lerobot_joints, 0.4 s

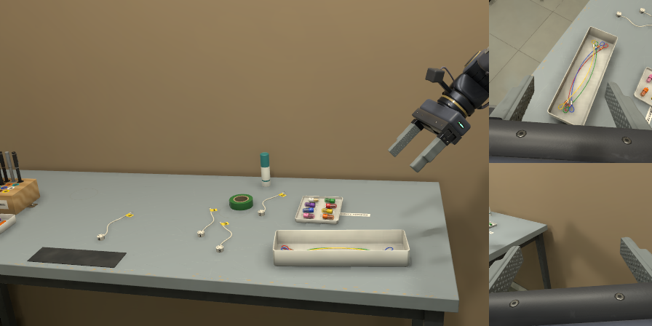R joints 14 18 2 144 106 63 5, 379 -64 216, 54 84 -7, 84 -54 4, 110. L joints -63 26 -103 118 141 -72 120, 188 464 227, -57 48 -67, 64 77 1, 80. Torso joints 521. Base. Camera -822 68 641, 73 58 -36, 60 -80 -7
{"right_j1.pos": 14.1, "right_j2.pos": 17.6, "right_j3.pos": 2.1, "right_j4.pos": 144.0, "right_j5.pos": 105.6, "right_j6.pos": 62.5, "right_j7.pos": 4.7, "right_grip.pos": 100, "left_j1.pos": -63.5, "left_j2.pos": 26.3, "left_j3.pos": -103.1, "left_j4.pos": 117.9, "left_j5.pos": 141.2, "left_j6.pos": -71.7, "left_j7.pos": 120.5, "left_grip.pos": 73, "t1.pos": 521.1, "forward.pos": 0.0, "left.pos": 0.0, "turn_left.pos": 0.0}

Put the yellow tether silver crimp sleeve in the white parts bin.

{"right_j1.pos": 14.1, "right_j2.pos": 17.6, "right_j3.pos": 2.1, "right_j4.pos": 144.0, "right_j5.pos": 105.6, "right_j6.pos": 62.5, "right_j7.pos": 4.8, "right_grip.pos": 100, "left_j1.pos": -63.8, "left_j2.pos": 26.7, "left_j3.pos": -102.9, "left_j4.pos": 117.6, "left_j5.pos": 141.9, "left_j6.pos": -72.6, "left_j7.pos": 120.4, "left_grip.pos": 73, "t1.pos": 521.0, "forward.pos": 0.0, "left.pos": 0.0, "turn_left.pos": 0.0}
